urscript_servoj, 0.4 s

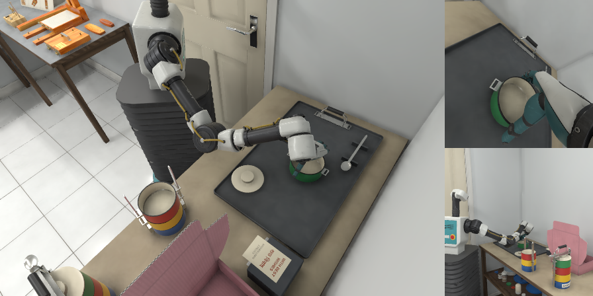R joints 45 46 74 72 -95 -53, 545 -465 831, 0 1 -100, 65 76 1, 96, tips 15 -27 114, 21 119 116, 4 119 118, -12 122 112, -28 117 93. Torso joints 230. Base. Camera 314 -1044 1649, -7 63 -77, 100 0 -9
servoj([0.7918, 0.7972, 1.2959, 1.2483, -1.6567, -0.9274])
rq_move(0)
set_thumb([0.015, -0.027, 0.114])
set_index([0.021, 0.119, 0.116])
set_middle([0.004, 0.119, 0.118])
set_ring([-0.012, 0.122, 0.112])
set_little([-0.028, 0.117, 0.093])
set_torso([0.230])
set_base([0.000, 0.000, 0.0000])

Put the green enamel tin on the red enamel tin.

servoj([0.7815, 0.7977, 1.2941, 1.2503, -1.6471, -0.9342])
set_thumb([0.015, -0.024, 0.116])
set_index([0.021, 0.117, 0.118])
set_middle([0.004, 0.116, 0.119])
set_ring([-0.012, 0.114, 0.117])
set_little([-0.028, 0.111, 0.097])
set_base([0.000, 0.000, 0.0006])
